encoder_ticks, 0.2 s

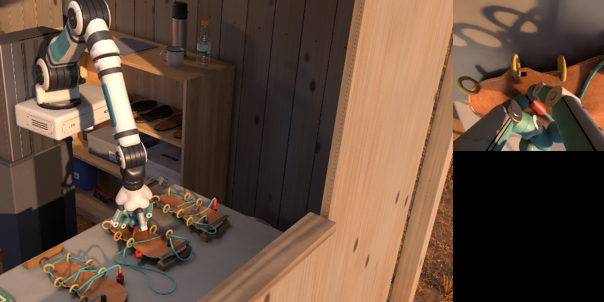R joints 21 42 107 10 37 38, 515 -150 53, -6 14 -99, 37 -91 -15, 37, tips 0 26 109, 10 -3 148, 16 22 108, -16 21 108, -8 -2 147. Torso joints 766. Base. Camera 1419 -1240 975, -44 79 -43, 85 51 7
2292,2524,3271,2161,2474,2480,37,0,26,109,10,-3,148,16,22,108,-16,21,108,-8,-2,147,766,0,0,2048

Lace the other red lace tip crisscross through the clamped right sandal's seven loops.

2301,2541,3252,2182,2497,2454,37,0,25,108,4,-2,145,16,21,108,-16,21,108,-3,-1,144,766,0,0,2048
